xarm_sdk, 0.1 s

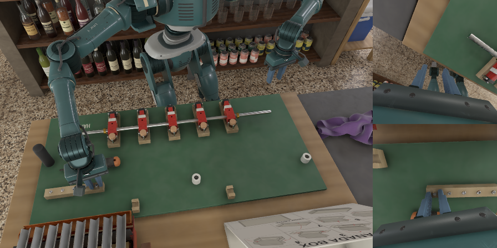R 449 -594 866, 0 0 -100, -20 -98 0, 17. L 420 168 929, -1 0 -100, -9 -100 0, 38. Base. Camera 920 -547 1655, -53 32 -79, 52 85 0
right.set_servo_cartesian([449.0, -594.2, 866.0, 179.9, 0.0, -11.4])
right.set_gripper_position(132)
left.set_servo_cartesian([419.8, 168.4, 928.5, -180.0, 0.3, -5.3])
left.set_gripper_position(295)
base.move(0.0, 0.0, 0.0)

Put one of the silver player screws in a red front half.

right.set_servo_cartesian([449.7, -594.3, 864.2, 180.1, 0.0, -11.2])
right.set_gripper_position(13)
left.set_servo_cartesian([420.2, 168.1, 928.2, -179.9, 0.4, -5.3])
base.move(0.0, -0.1, 0.0)
